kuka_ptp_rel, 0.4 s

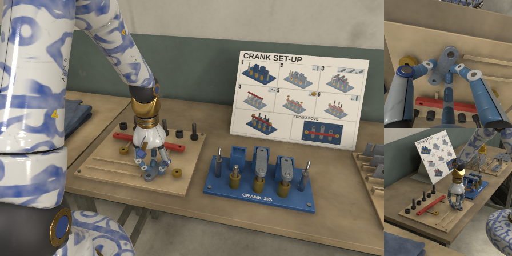R joints -7 27 -10 122 8 32 -79, 443 -14 18, 0 0 -100, 35 94 0, 20, tips 0 -32 148, 9 7 149, -9 7 148. Torso joints 513. Base. Camera -106 -269 537, 81 20 -54, 24 -97 0

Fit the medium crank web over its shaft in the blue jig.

PTP_REL {A1 -0.49, A2 -2.61, A3 -0.55, A4 -0.29, A5 -0.93, A6 2.84, A7 0.78}
GRIP(5.7)
